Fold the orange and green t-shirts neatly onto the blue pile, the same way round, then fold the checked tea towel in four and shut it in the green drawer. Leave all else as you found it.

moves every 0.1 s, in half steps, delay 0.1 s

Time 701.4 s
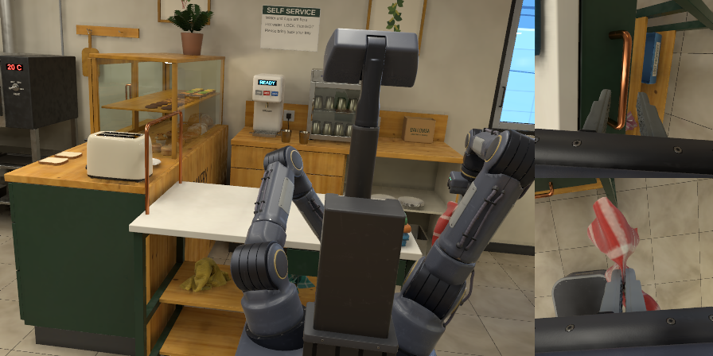C515 R644607567504597526599500484003e623544476 L577681628530567568491573432030e514578575

L509526526
L510526524
L509526526
L510522524
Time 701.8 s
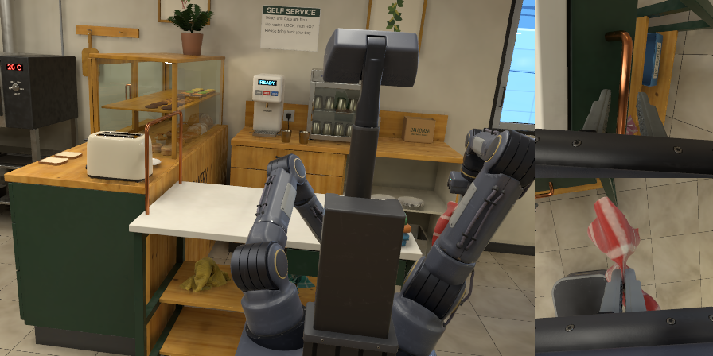C515 R644607567504597526599500484003e623544476 L579687634530567568491573432030e517585579

L506514514
hold
hold
L498498499500500500470
L498498499
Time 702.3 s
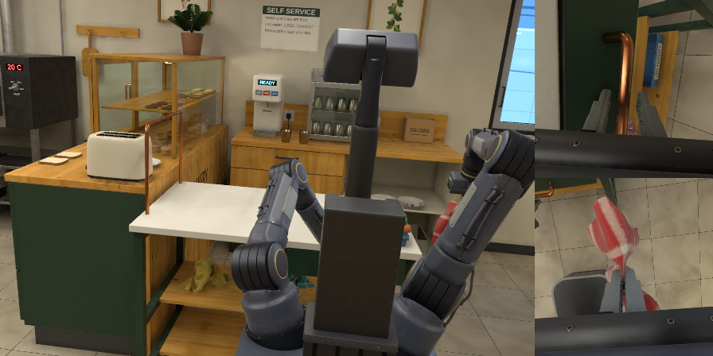C515 R644607567504597526599500484003e623544476 L581690637530567568491573432030e518588580

hold
hold
hold
hold
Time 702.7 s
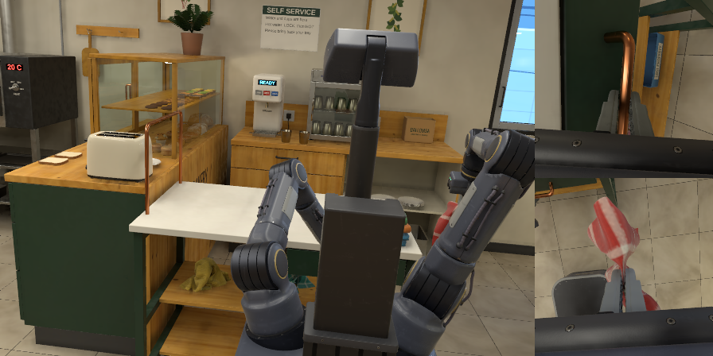C515 R644607567504597526599500484003e623544476 L581690637530567568492573432012e518588580

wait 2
L496500491
L496500484
L496500478
L496500472
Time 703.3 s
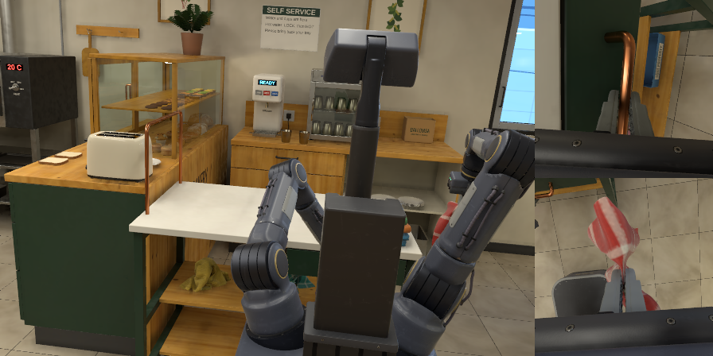C515 R645607568504597526599500484003e623544476 L581690637530566569492573433012e518588580

L495500467
L495500465
L493500459
L492500448
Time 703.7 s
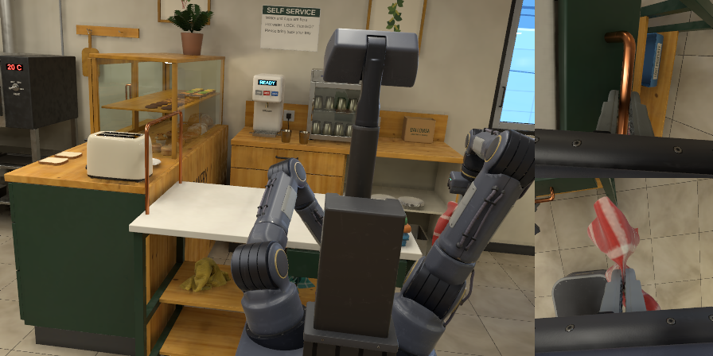C515 R645607567504597526599500484003e622544476 L580690633530566569492574433012e518588580

L492500441
L492500441
L492500441
L491500443
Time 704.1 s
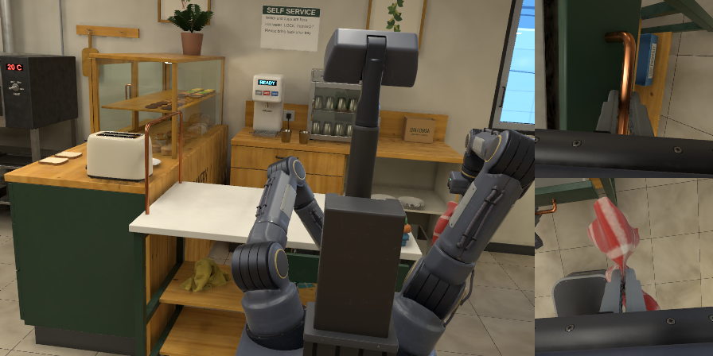C515 R644607567504597526599500484003e622544476 L579690623530566569492574433012e517587580

L490500441
L490500441
L489500443
L489500445e510490493
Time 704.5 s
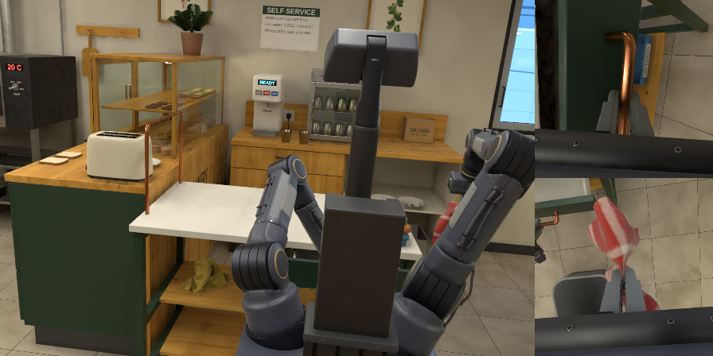C515 R645607567504597526599500484003e622544476 L578690612530566569492574433012e518586579

L490500462
L493500479
hold
hold
L494500486
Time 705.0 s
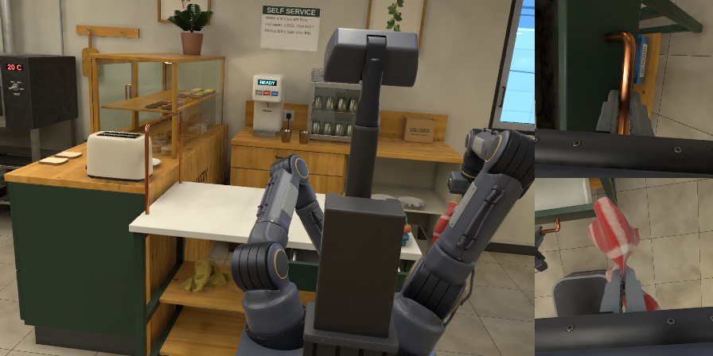C515 R644607567504597526599500484003e623544476 L577690608530566569492574433012e519585578

L492500469
L489500451
L488500440
L488500440
